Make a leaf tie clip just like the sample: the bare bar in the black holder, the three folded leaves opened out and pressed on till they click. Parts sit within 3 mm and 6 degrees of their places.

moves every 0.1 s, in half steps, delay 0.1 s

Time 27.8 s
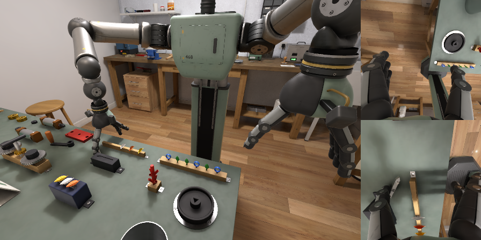C529 R419606400500600500537500593126t500424645i523601631m500574647r477601631e391499459 L552549312500600500407500537126t500576645i523426647m500426647r477426647e599465370

R506488504
R506482504t500499500
R503474503
R503470503e500482504
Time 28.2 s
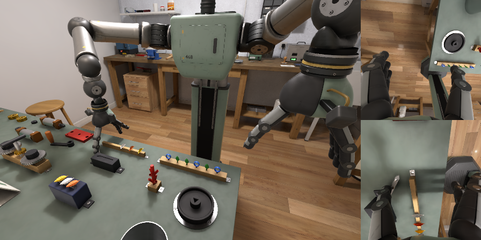C529 R420604401500600500536500593126t500425645i523601630m500574647r477601631e391498460 L552549312500600500407500537126t500576645i523426647m500426647r477426647e599465370

R503474501e502486499
R503480501e500492500
R501486502e500496500
Re501496497
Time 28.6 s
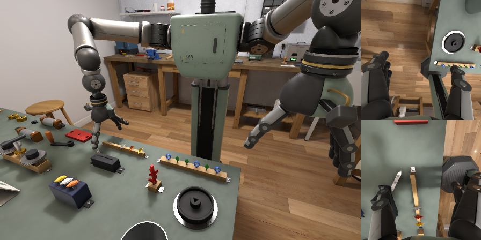C529 R420599401500600500537500593126t500424645i523601630m500574647r477601631e391496461 L552549312500600500407500537126t500576645i523426647m500426647r477426647e599464370

hold
hold
hold
R502492499500486500500t500504500i500501499m500497500r500502498
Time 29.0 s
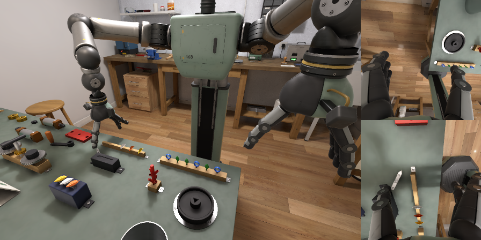C529 R420598401500600500537500593126t500424645i523601630m500574647r477601631e391495461 L552549312500600500407500537126t500576645i523426647m500426647r477426647e599465370

R501484497500470500500t500508500m500493500
R499480496500464500500t500510500m500491500
R498480494500464500500t500510499i500502498m500490499
R497480493498464501500t500509499m500490499
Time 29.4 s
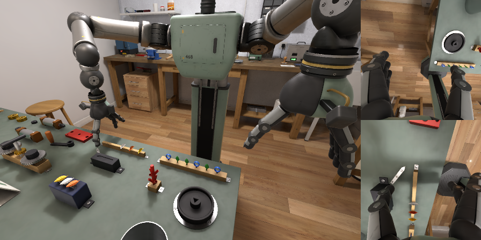C529 R420595400500600500516500599115t500433646i523600631m500565647r477600631e391494461 L552549312500600500407500537126t500576645i523426647m500426647r477426647e599464370

R498482490498464501500t500508499m500490499
R497490488500464500500t500506500m500490500e509486484
R495496487500464500500t500506500m500489500
R494498485500464500500t500507500m500489499
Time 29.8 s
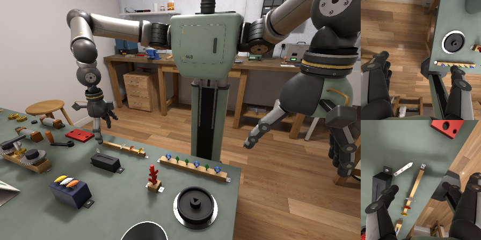C529 R419593397500600500489500599093t500442645i523600631m500552646r477600631e392491460 L552549312500600500407500537126t500576645i523426647m500426647r477426647e599465370

R494498485500464500500t500508500m500488494
R493498483500464500500t500508500m500489489
R493498483498464501500t500509499m500489486
R493500483498464501500t500509496m500490490
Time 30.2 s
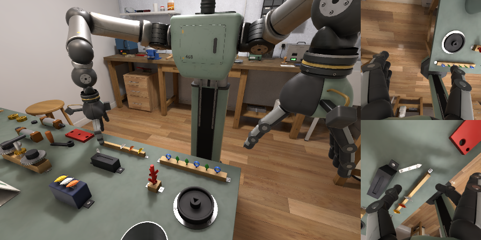C529 R417592393500600500463500593069t500449645i523600631m500537638r477600631e393490457 L552549312500600500407500537126t500576645i523426647m500426647r477426647e599465370

R493498483500464500500t500509493m500490495
R493498483501464502500t500509490m500490498
R496498484499464503500t500509487m500490499
R496498484498464501500t500510490m500489500
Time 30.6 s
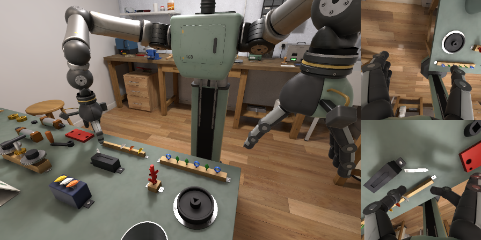C529 R416593389500600500439500579045t500462637i523600631m500524631r477600631e395489454 L552549312500600500407500537126t500576645i523426647m500426647r477426647e599464370

R495498487500464500500t500509494m500490500
R495498487500466500500t500507498m500495500
R496498489500464500500t500506500m500496500
R497498493500464500500t500506501e503506490
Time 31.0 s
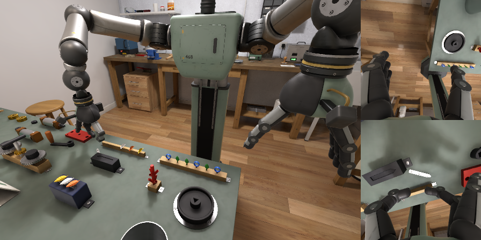C529 R414593386500600500420500560025t500472628i523600631m500515631r477600631e396488451 L552549312500600500407500537126t500576645i523426647m500426647r477426647e599464370

R497498493498464501500t500508500e503508490
R499498496498466501500t500510500
R499498498500468500500t500506500
R500502500500480500500t500505500
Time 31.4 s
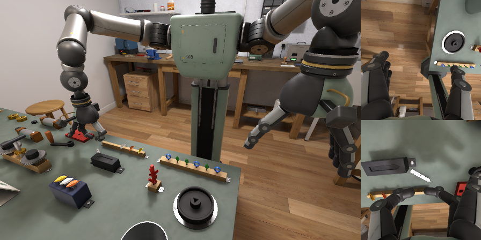C529 R414593384500600500407500536015t500480629i523600631m500513631r477600631e397489450 L552549312500600500407500537126t500576645i523426647m500426647r477426647e599464370

R501506502t500504500
R501510502t500501499i500502498m500497499r500502498
R501512502t500504497i500500499m500492496r500499500
R501516502t500502500i500503497m500501500r500502498
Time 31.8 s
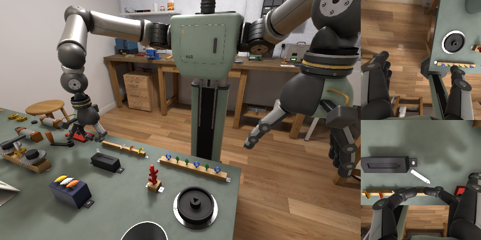C529 R414594384500600500405500530010t500484629i523600632m500511630r477600632e397489450 L552549312500600500407500537126t500576645i523426647m500426647r477426647e599464370

R501520502t500502500i500503498m500503501
R501522502i500503498m500504502
R503522501i500504496r500503498
R501520502i500502498
